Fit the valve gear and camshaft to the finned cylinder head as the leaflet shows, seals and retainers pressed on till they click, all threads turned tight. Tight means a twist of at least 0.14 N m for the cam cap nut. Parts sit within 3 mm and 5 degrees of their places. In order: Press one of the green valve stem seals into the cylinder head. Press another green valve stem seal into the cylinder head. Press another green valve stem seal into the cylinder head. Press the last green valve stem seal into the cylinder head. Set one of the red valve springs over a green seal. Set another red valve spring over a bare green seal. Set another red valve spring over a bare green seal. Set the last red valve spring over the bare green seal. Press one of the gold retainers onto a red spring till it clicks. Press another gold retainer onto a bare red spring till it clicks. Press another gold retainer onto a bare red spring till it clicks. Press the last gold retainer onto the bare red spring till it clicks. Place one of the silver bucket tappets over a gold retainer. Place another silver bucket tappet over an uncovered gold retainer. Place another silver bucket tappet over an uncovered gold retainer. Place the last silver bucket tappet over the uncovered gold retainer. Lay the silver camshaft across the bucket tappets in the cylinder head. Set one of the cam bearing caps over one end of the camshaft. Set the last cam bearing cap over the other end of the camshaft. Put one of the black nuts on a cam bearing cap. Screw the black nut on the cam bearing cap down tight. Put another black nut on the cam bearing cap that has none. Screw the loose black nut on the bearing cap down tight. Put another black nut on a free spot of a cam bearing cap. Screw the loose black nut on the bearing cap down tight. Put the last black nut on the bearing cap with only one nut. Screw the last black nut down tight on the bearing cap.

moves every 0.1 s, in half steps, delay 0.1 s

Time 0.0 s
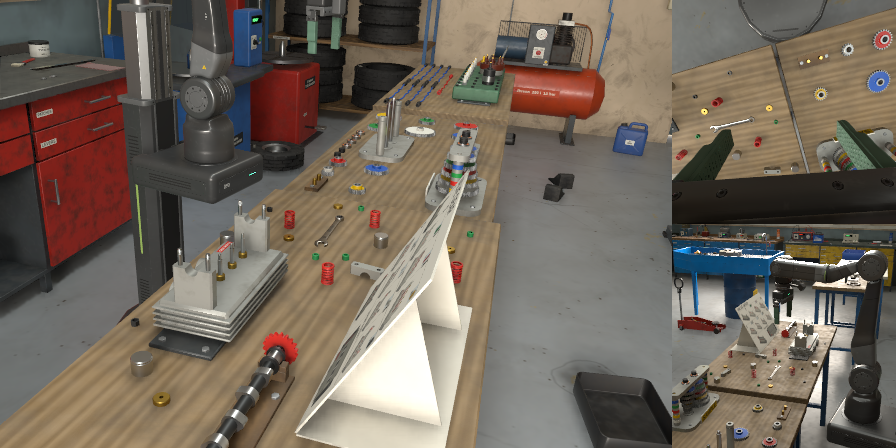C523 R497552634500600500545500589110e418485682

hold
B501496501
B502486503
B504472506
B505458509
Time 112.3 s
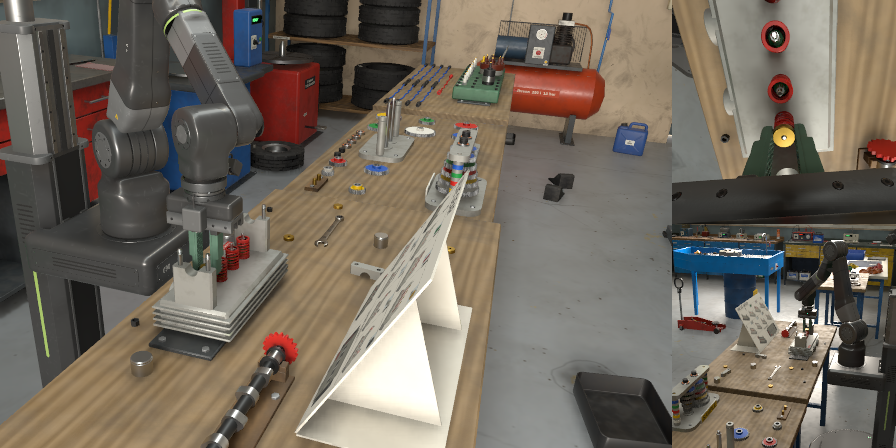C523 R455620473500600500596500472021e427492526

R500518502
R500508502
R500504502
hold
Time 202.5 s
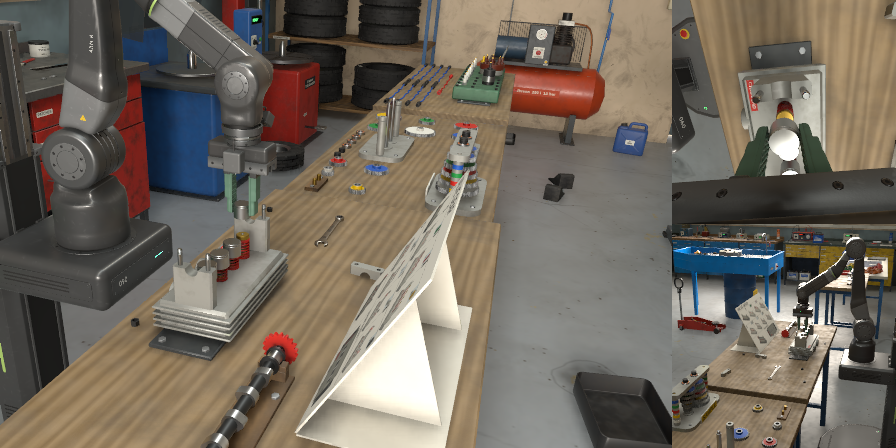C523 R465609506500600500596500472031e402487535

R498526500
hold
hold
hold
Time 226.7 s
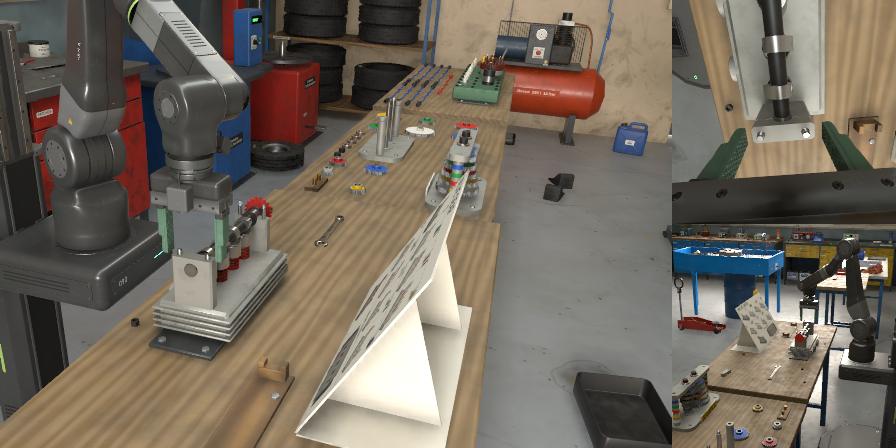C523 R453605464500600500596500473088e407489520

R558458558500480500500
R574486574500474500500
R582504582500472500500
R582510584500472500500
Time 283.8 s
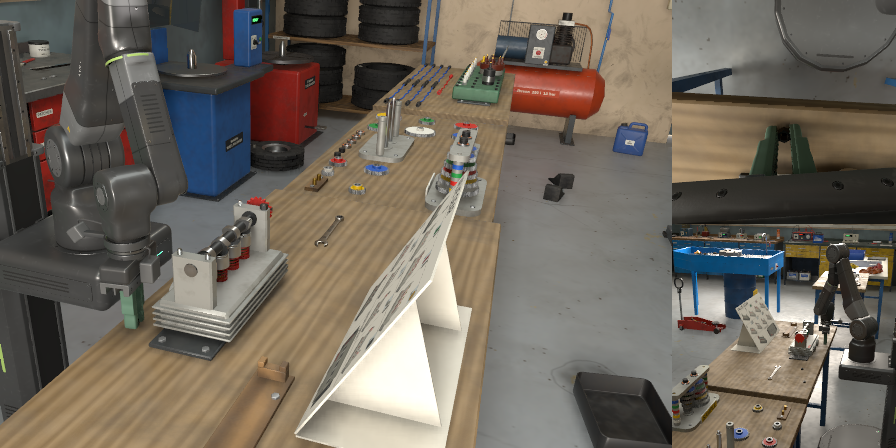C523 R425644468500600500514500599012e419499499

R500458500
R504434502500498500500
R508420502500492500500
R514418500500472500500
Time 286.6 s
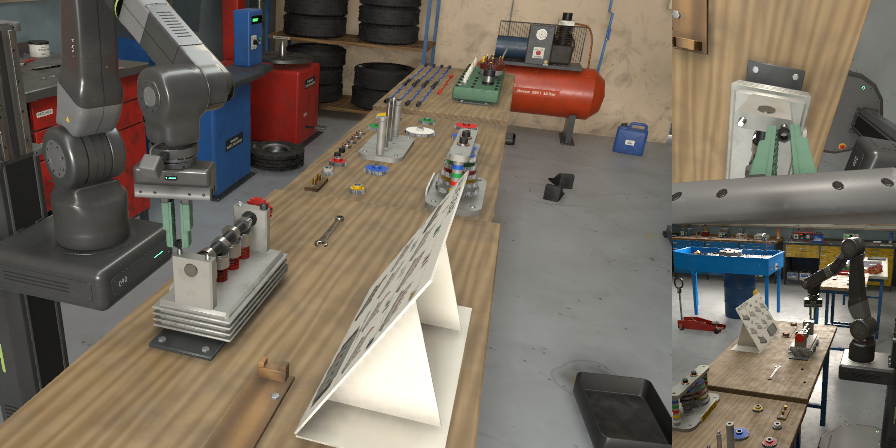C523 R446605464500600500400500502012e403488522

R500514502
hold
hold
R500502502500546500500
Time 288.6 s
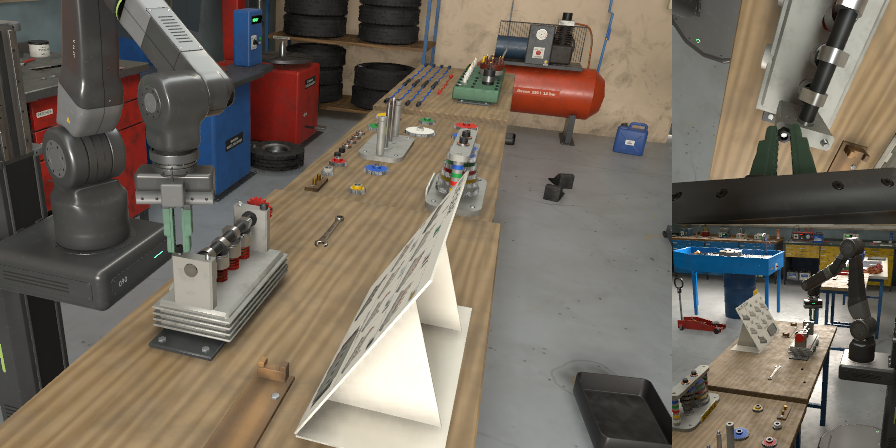C523 R446607464500600500600500501012e404488521

R500500502500612500500
R500500502500614500500
R500500502500614500500
R500500502500612500500
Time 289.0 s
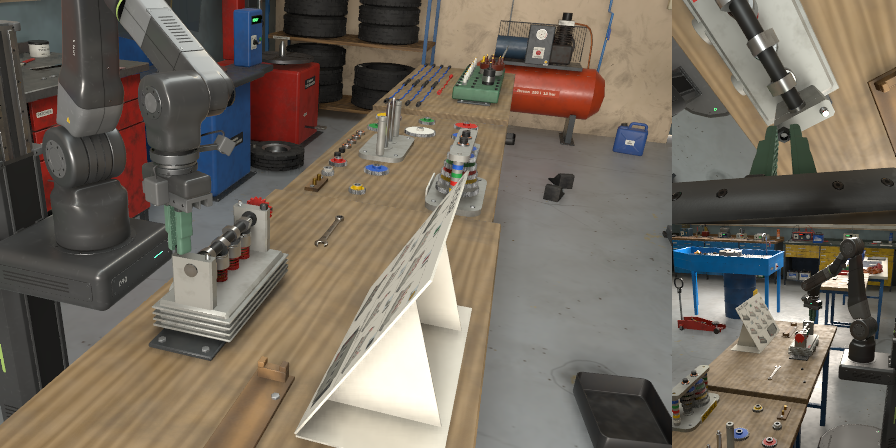C523 R446607464500600500560500420012e404488521

R500500502500612500500
R500500502500614500500
R500500502500606500500
R500500502500566500500
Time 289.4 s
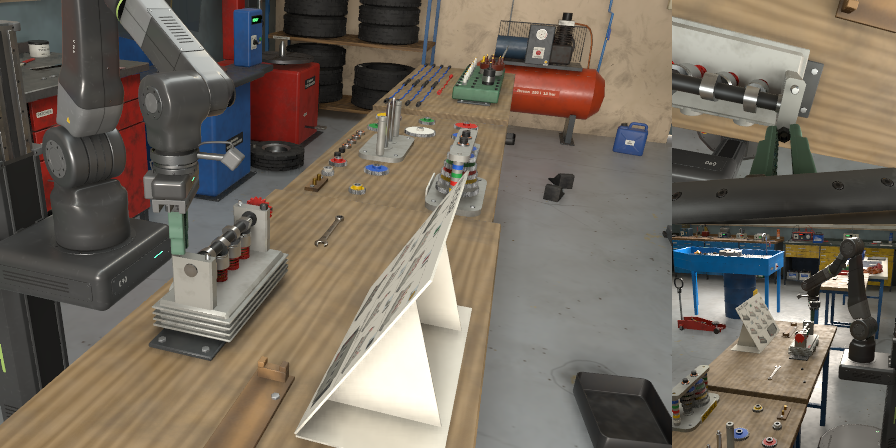C523 R446607464500600500492500400012e404488521

R500500502500524500500
R500500502500504500500
hold
R500500502500500500510
R500500502500500500507
hold
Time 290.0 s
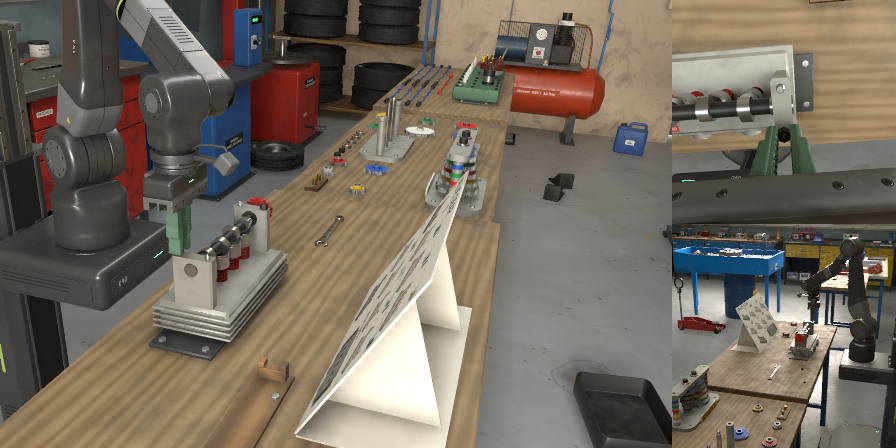C523 R446607464500600500473500404012e404488521

hold
R500500502500492500500
R498498502500452500500
R498496502500408500500
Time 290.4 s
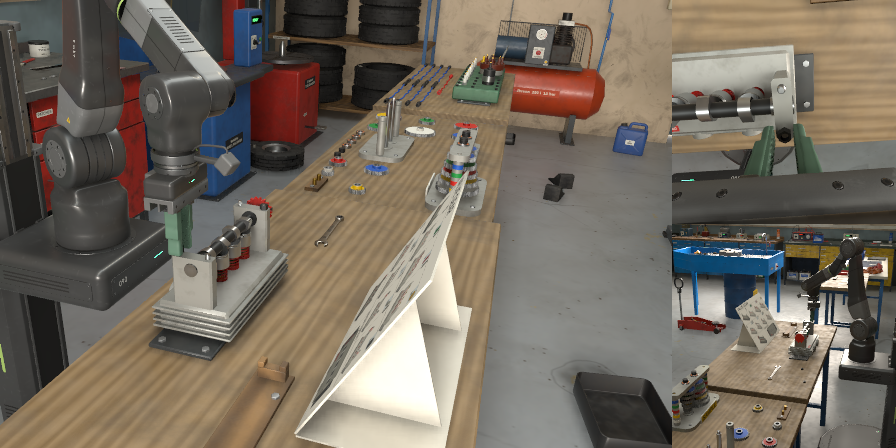C523 R446607464500600500475500403019e404489521

R498496500500386500500
R500498500500382500500
R500500500500380500500
R500500502500380500500
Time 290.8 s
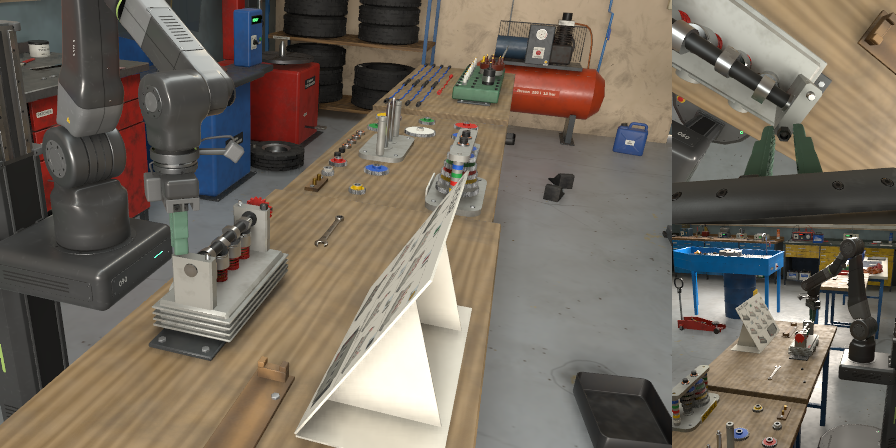C523 R446607464500600500548500412019e404488521

R498498502500382500500
R498498502500382500500
R498500502500380500500
R500500502500380500500
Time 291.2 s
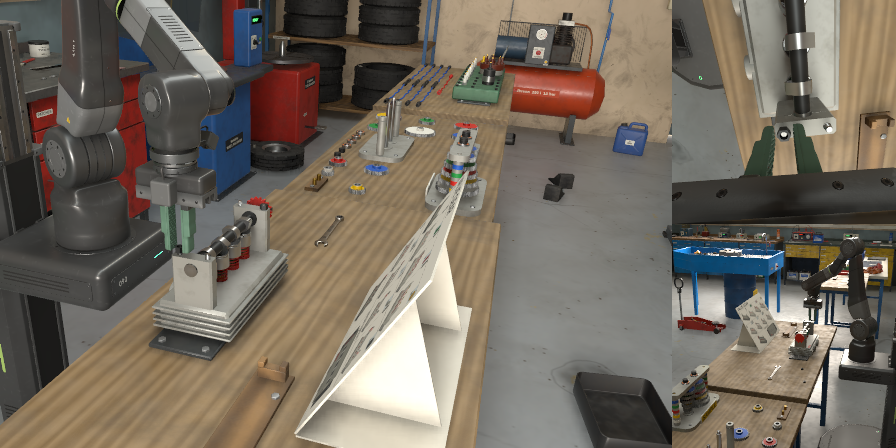C523 R446607464500600500600500491019e404488521

R500500500500382500500
R500498500500382500500
R500498502500382500500
R500498502500380500500
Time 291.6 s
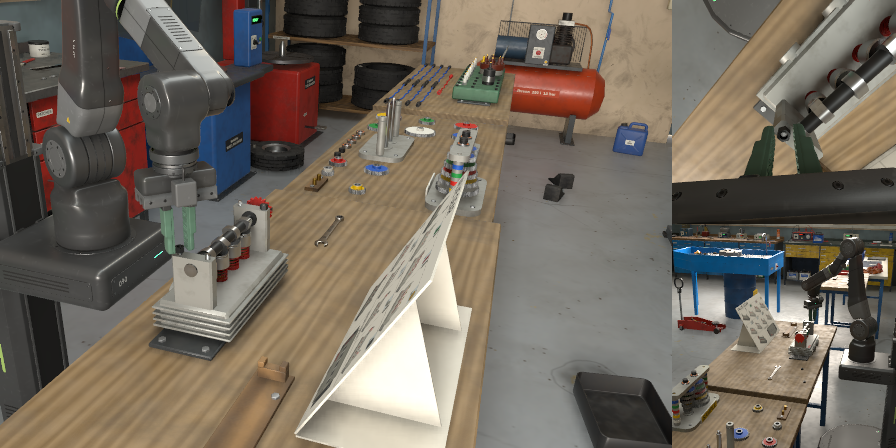C523 R446607464500600500571500571019e404488521

R498500502500380500500
R498500500500382500500
R498500500500382500500
R500498502498380500500
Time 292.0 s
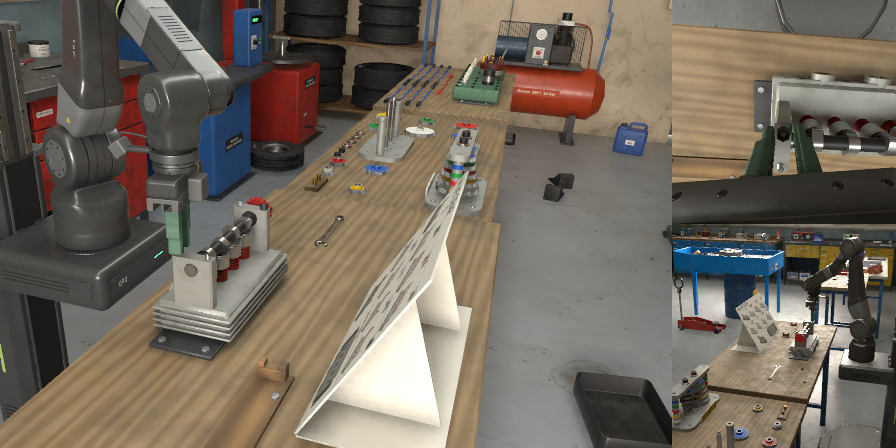C523 R446607464500600501502499600019e404488521

R500498502498380500500
R500500502500382500500
R500500500500382500500
R498500500500382500500
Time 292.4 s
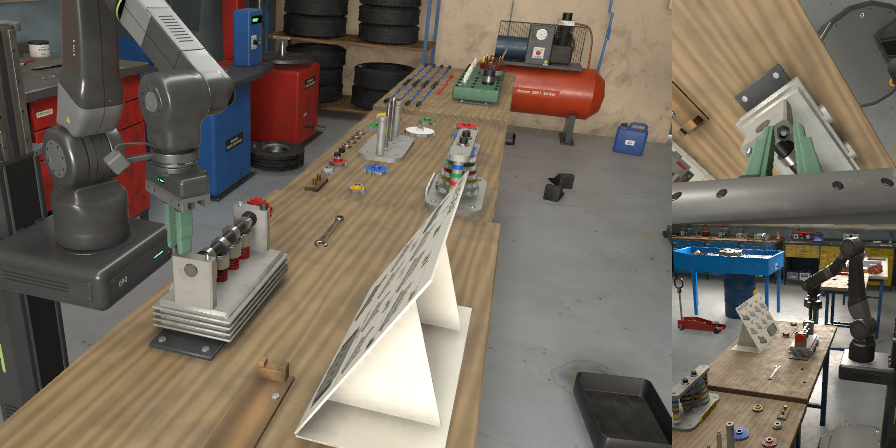C523 R446607464500600500425500566019e404488521

R498498502500380500500
R500498502500388500481
R500498502500430500500
R500500502500474500500
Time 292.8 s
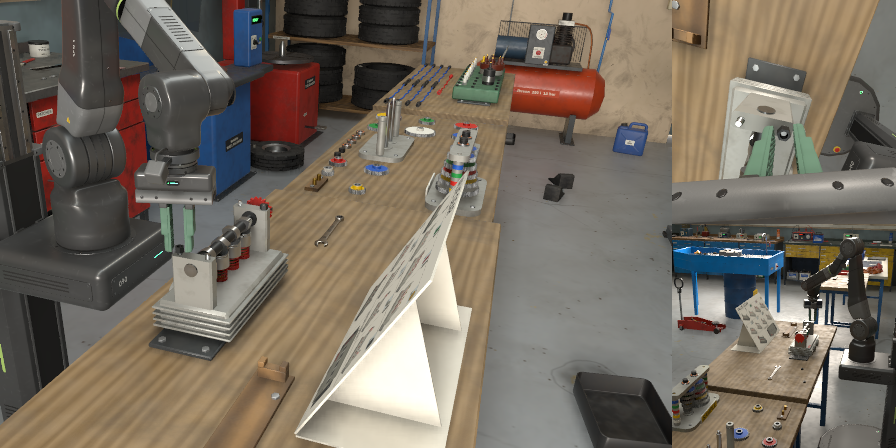C523 R446607464500600500402500480019e404488521

hold
R500500502500508500500
R500500502500548500500
R500500502500592500500
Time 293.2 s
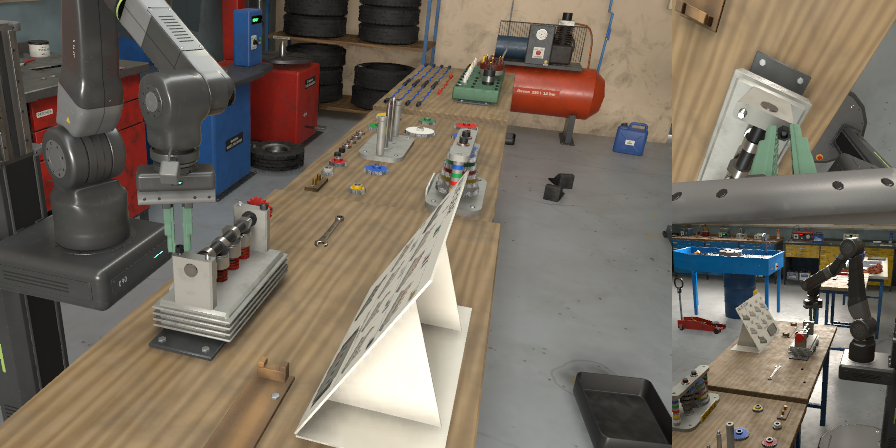C523 R446607464500600500403500477012e404488521

R500500502500614500500
R500500502500618500500
R500500502500620500500
R500500502500620500500
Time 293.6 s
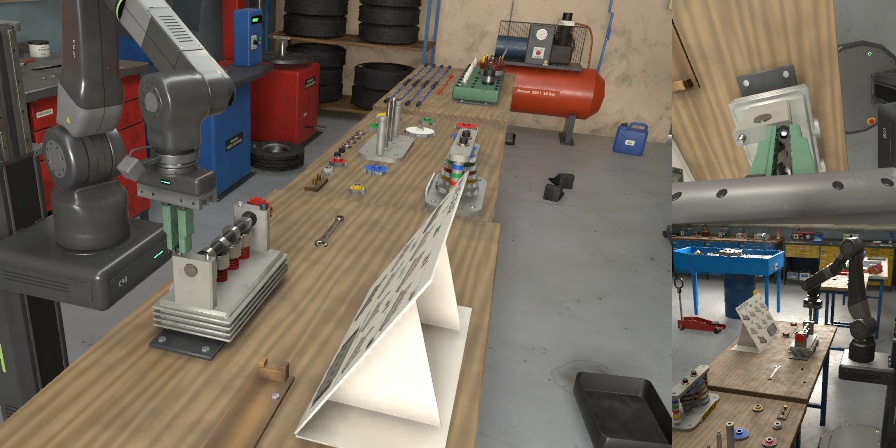C523 R446607464500600500419500559012e404488521

R498500502500620500500
R498500502500618500500
R498500502500618500500
R498500502500620500500
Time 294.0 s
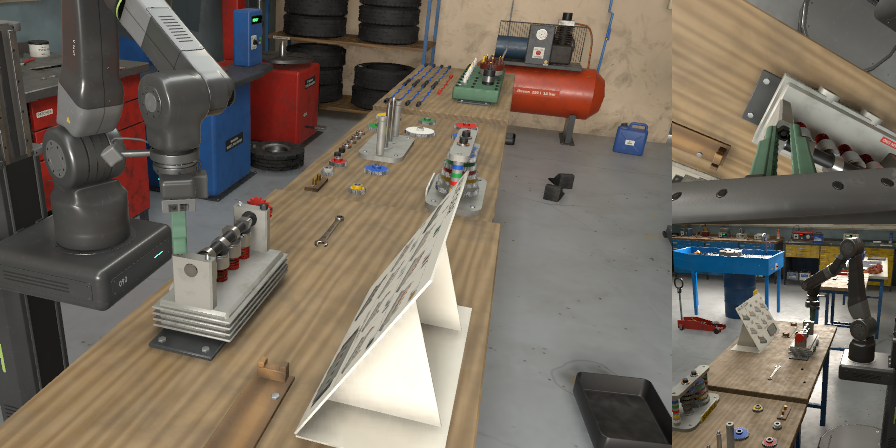C523 R446607464500600500483500599012e404488521

R498500502500620500500
R498500502500618500500
R500500502500618500500
R500500502500620500500
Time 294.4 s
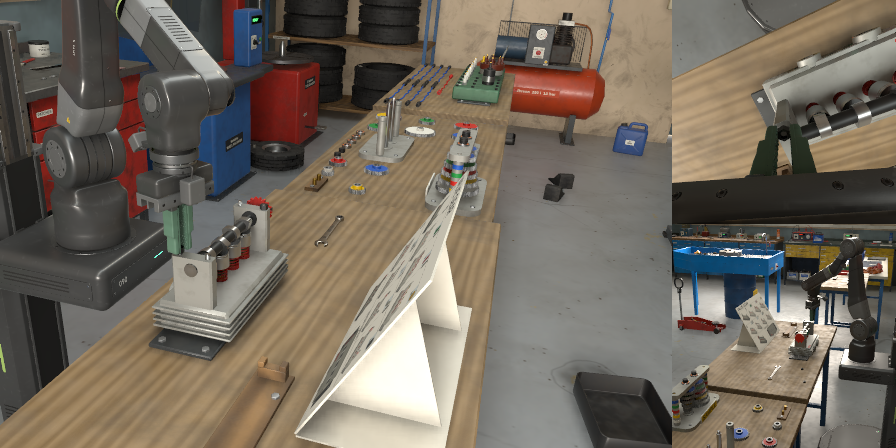C523 R446607464500600500564500576012e404488521

R500500502502620500500
R500500502502618500500
R500500502500618500500
R500500502500618500500
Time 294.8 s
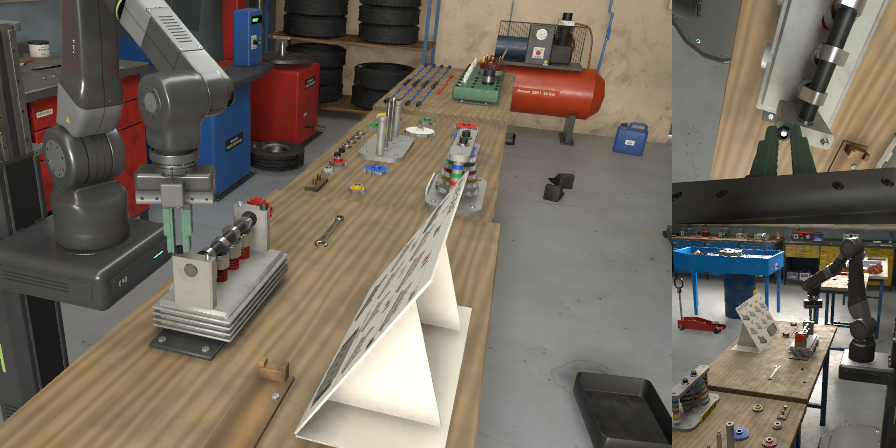C523 R446607464500600500600500500012e404488521

R500500502500620500500
R500500502500620500500
R500500502500618500500
R500500502500618500500
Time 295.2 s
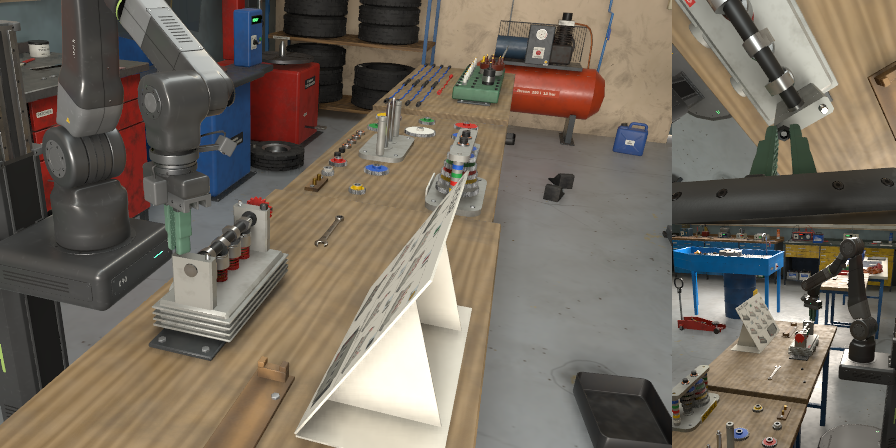C523 R446607464500600500564500423012e404488521

R500500502500620500500
R500500502500612500500
R500500502498570500500
R500500502498526500500
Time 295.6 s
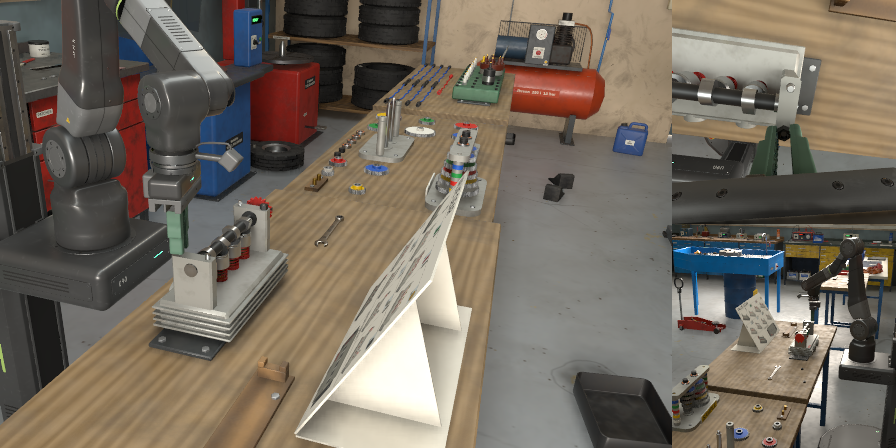C523 R446607464500600500484500401012e404488521

hold
hold
R500500502500500500510
R500500502500500500507
hold
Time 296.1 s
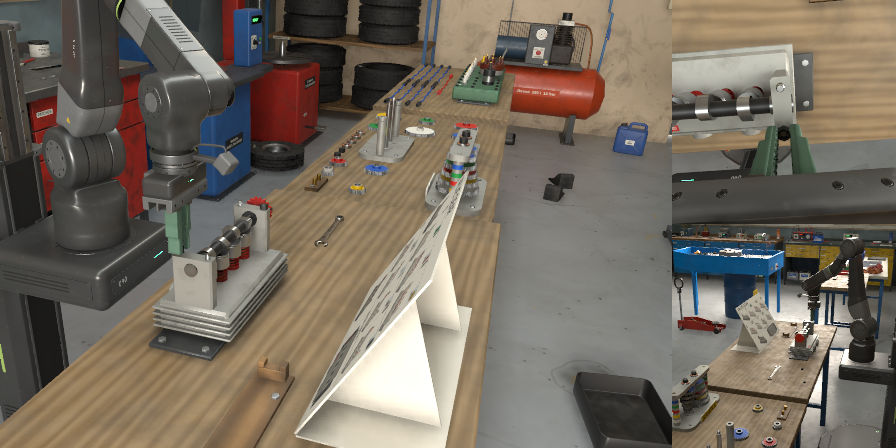C523 R446607464500600500473500404012e404488521

hold
R500500500500492500500
R500500500500452500500
R500498502500408500500
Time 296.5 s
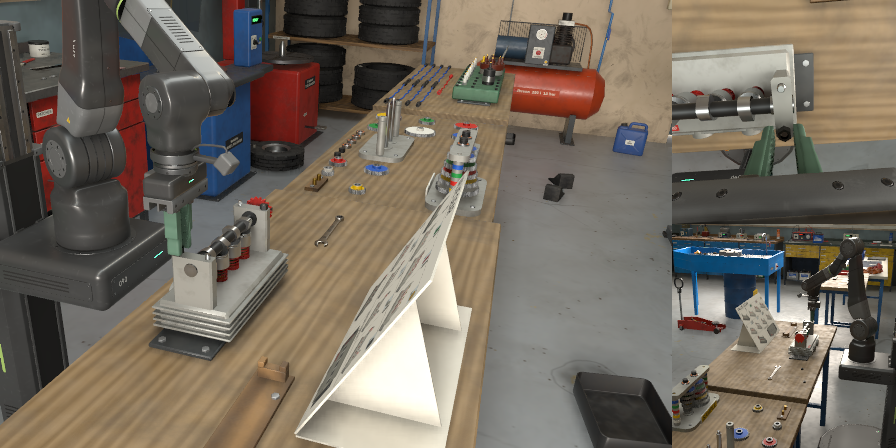C523 R446607464500600500475500403019e404488521

R498498502500386500500
R498498502500382500500
R500500500500380500500
R500500502500380500500
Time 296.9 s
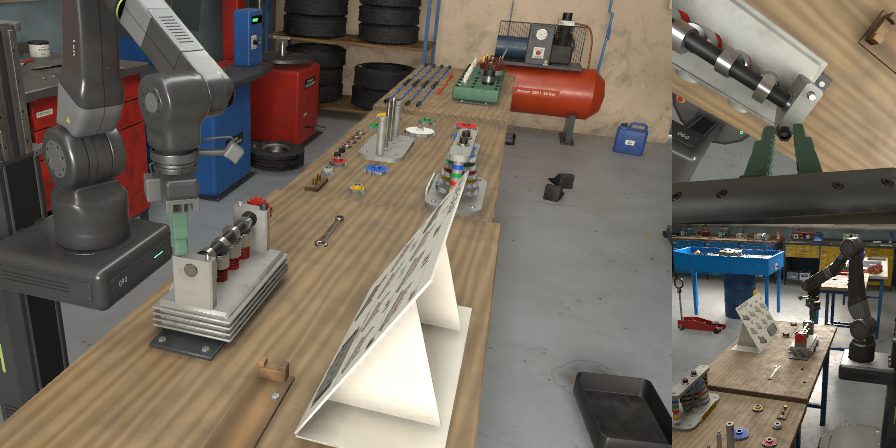C523 R446607464500600500548500412019e404488521

R500500502500382500500
R500498502500382500500
R500498500500380500500
R498500500500380500500
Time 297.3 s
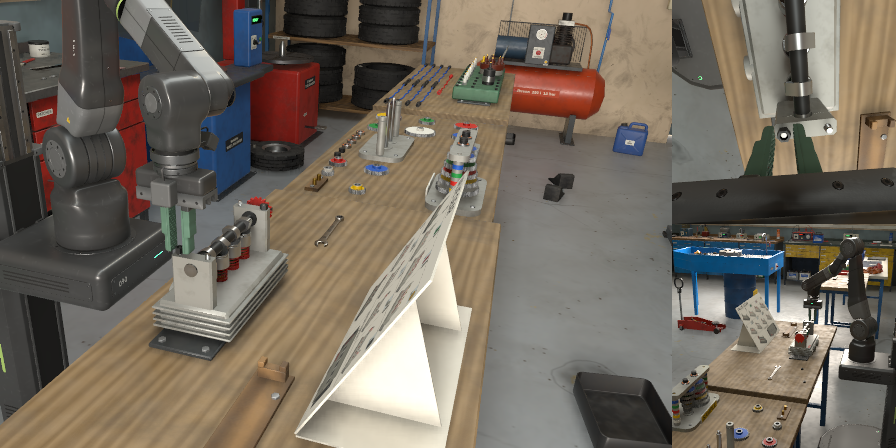C523 R446607464500600500600500491019e404488521

R498500502500382500500
R500500502500382500500
R500498502500380500500
R498500500500380500500
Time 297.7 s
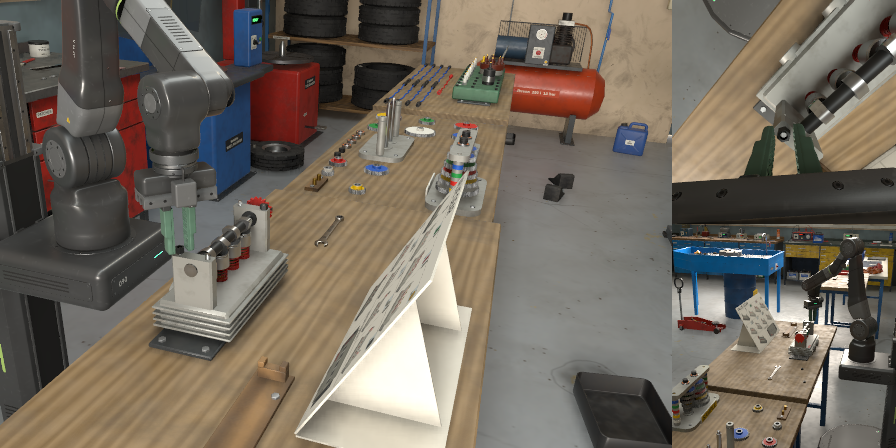C523 R446607464500600500578500562019e404488521

R498498500500382500500
R500500502500382500500
R500498502500382500500
R500500502498380500500
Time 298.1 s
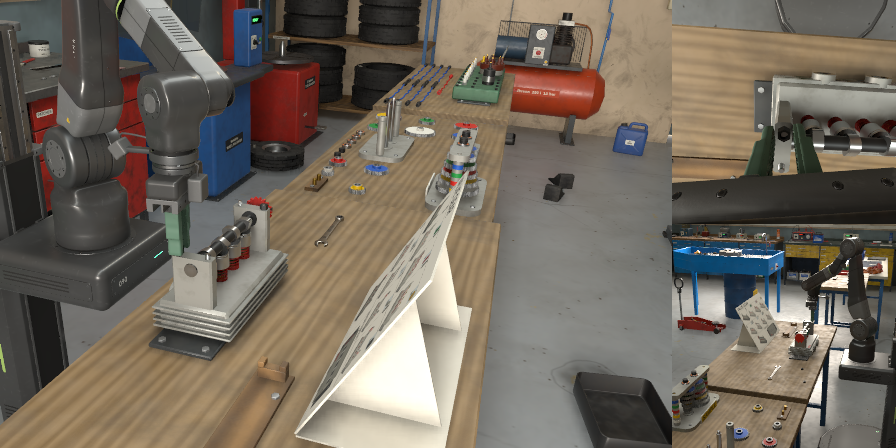C523 R446607464500600501502499600019e404488521

R498498500498380500500
R498500502500382500500
R500500502500382500500
R500500502500380500500
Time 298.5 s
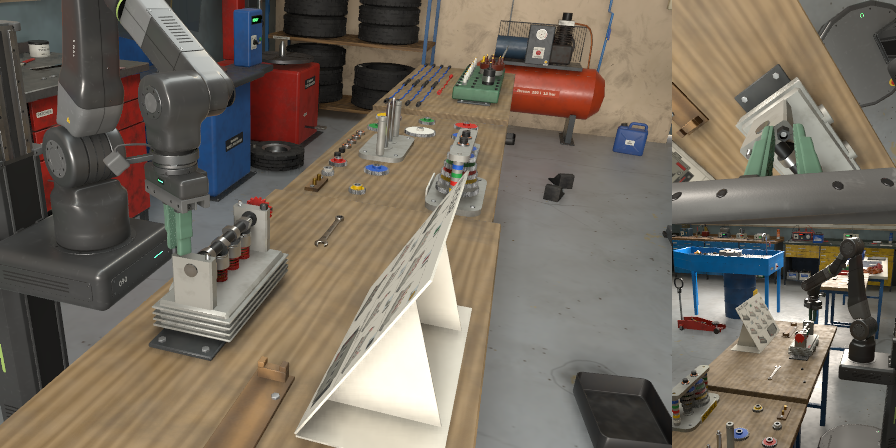C523 R446607464500600500418500558019e404489521

R500498500500380500500
R500498500500390500481
R498500502500430500500
R498500502
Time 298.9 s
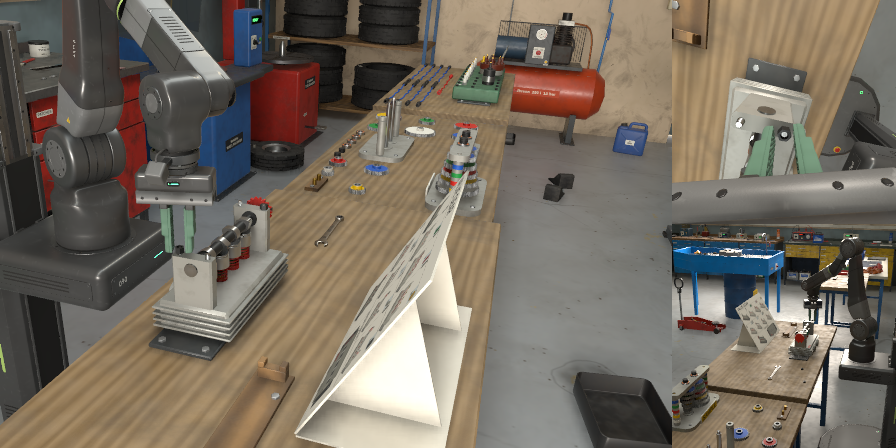C523 R446607464500600500401500487019e404489521

R500498500500496500500
R500498500
hold
R500498500498508500500
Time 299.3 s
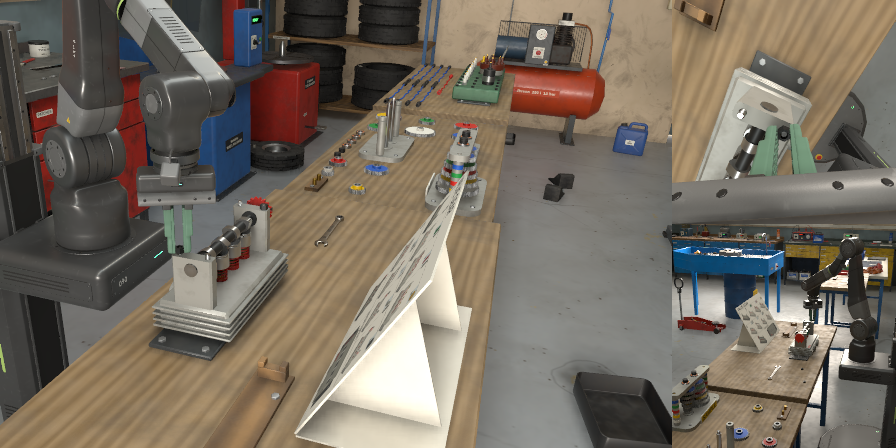C523 R446607464499600500403500475012e404489521

R500498500498548500500
R500498500500592500500
R500498500500614500500
R500498500498618500500
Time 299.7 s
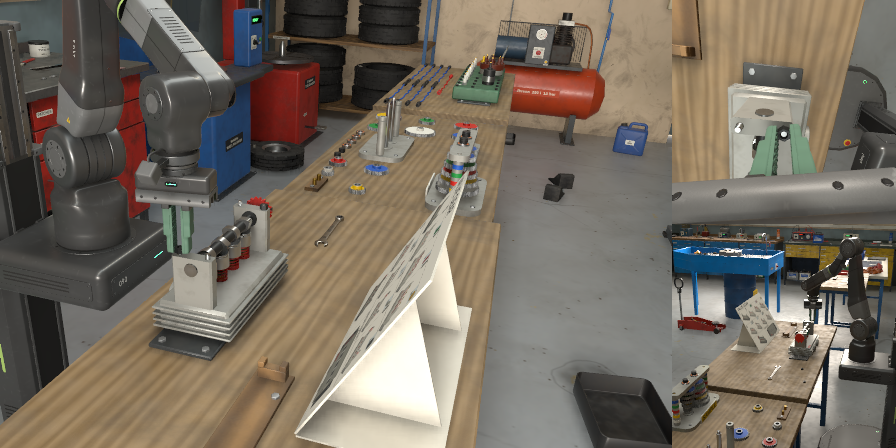C523 R446607464499600500405499530012e404489521

R500498500498620500500
R498498500500620500500
R498498502500618500500
R498498502500618500500
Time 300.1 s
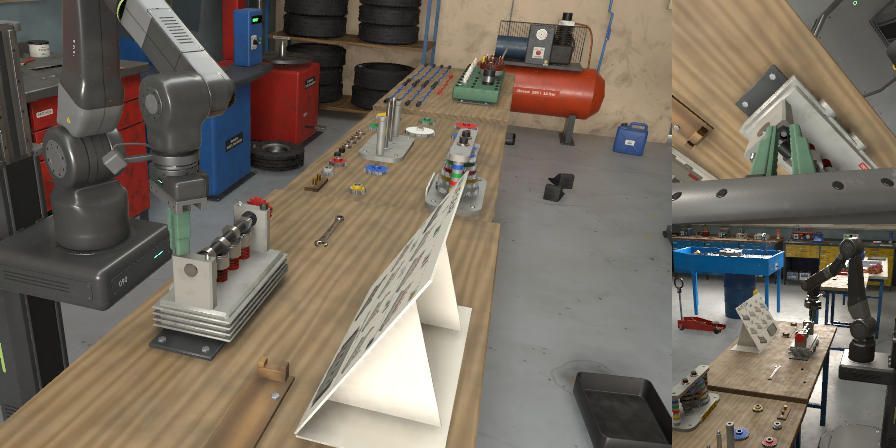C523 R446607464500600501452499588012e404489521

R498498502500618500500
R498498502500620500500
R498498502500620500500
R498498502500618500500
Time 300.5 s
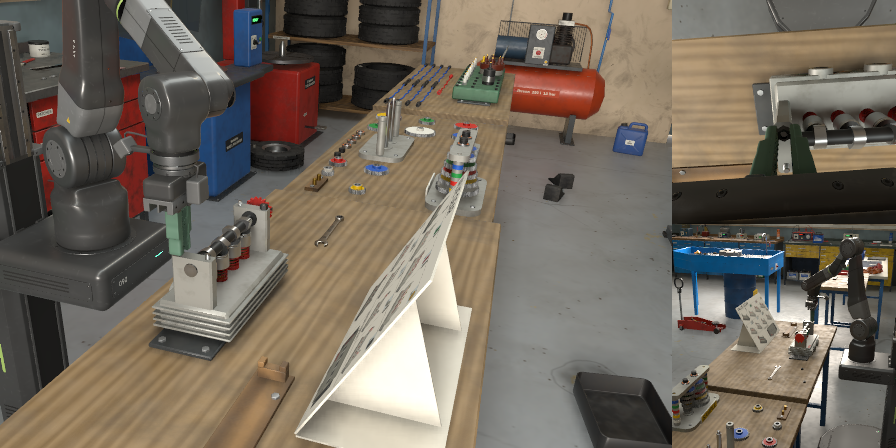C523 R446607464500600500537500593012e404489521

R498498502500618500500
R498498502500620500500
R498498504500620500500
R500498504500618500500
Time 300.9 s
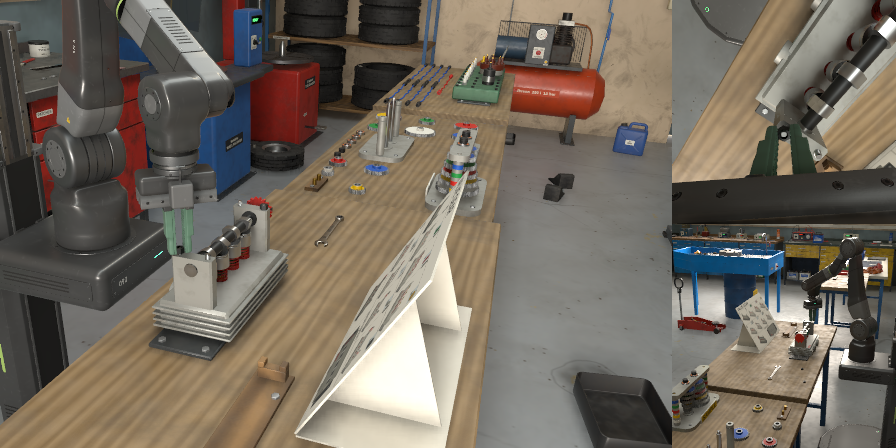C523 R446607464500600500598500521012e404488521

R500498504500618500500
R500498504500618500500
R500498504500620500500
R500498504500620498500
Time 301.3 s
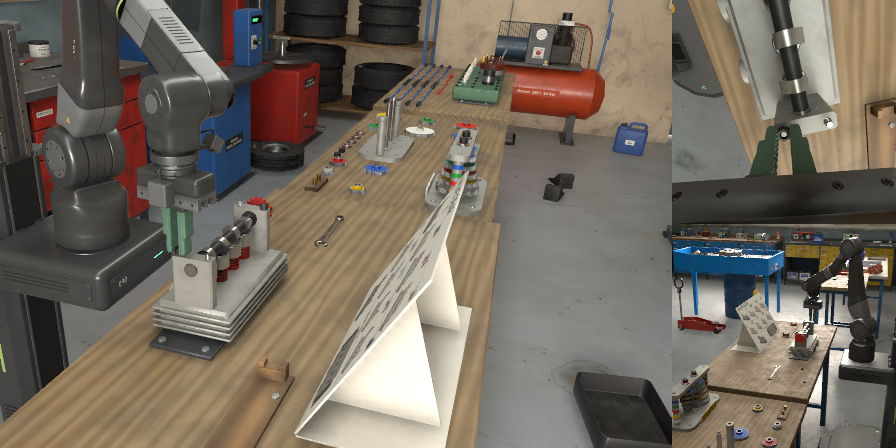C523 R446607464500600500586500448012e404489521

R500498502500618498500
R500498502500618498500
R500498502500618500500
R502498502500612500500
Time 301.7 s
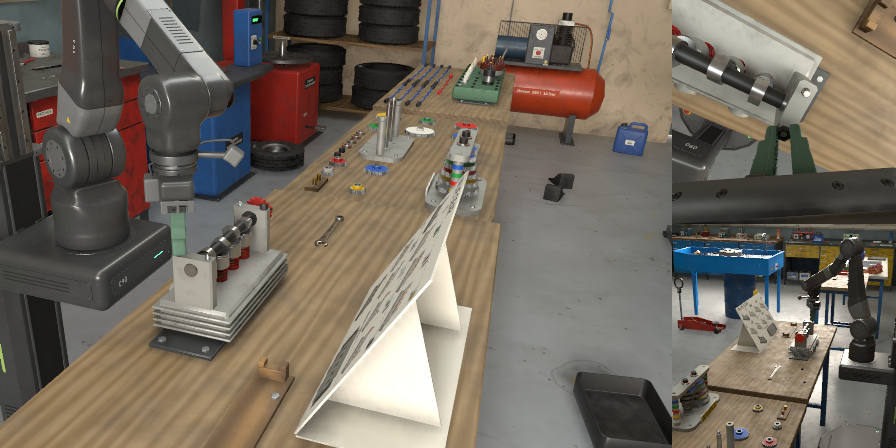C523 R446608464500600500505500400012e404489521

R502498502500572498500
hold
hold
R500498502500500500500
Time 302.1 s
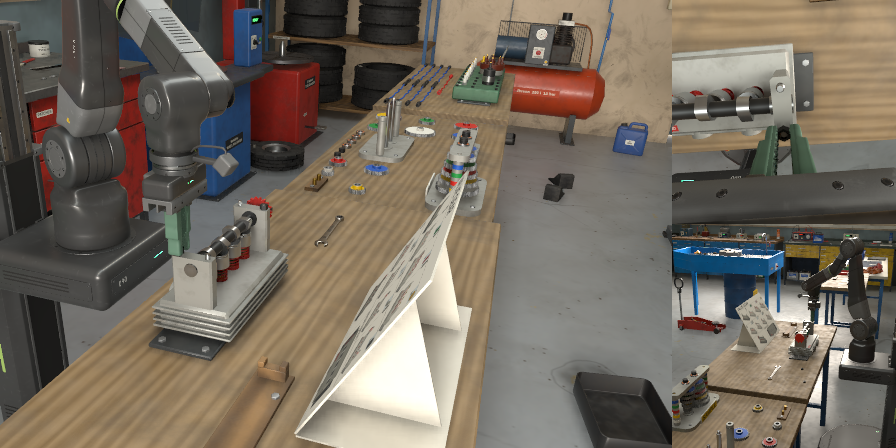C523 R446608464500600500473500404012e404489521

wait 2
R502498502500498500510
R502498502500498500507
hold
R500498502500500500500
R498500502500492500500
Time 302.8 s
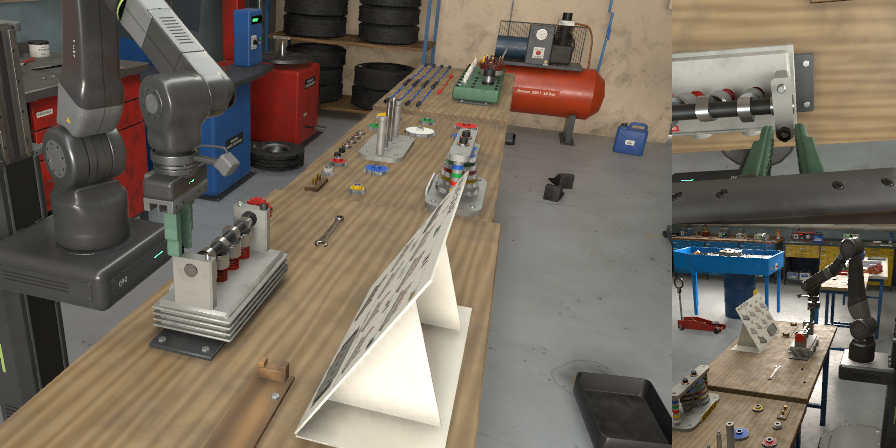C523 R446607464500600500474500404022e404489521

R498500500500452500500
R500500500500408500500
R500500502500386500500
R500498502500382500500
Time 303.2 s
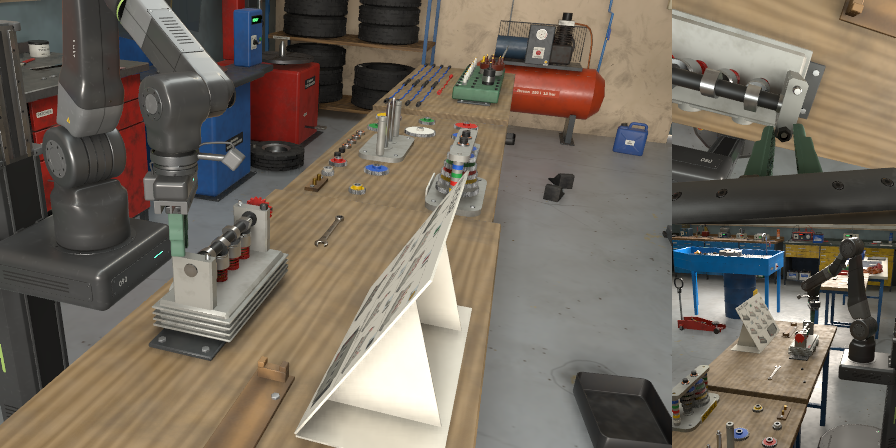C523 R446608464500600500518500402019e404489521

R498498502500382500500
R498498500500380500500
R498500502500380500500
R500500502500382500500
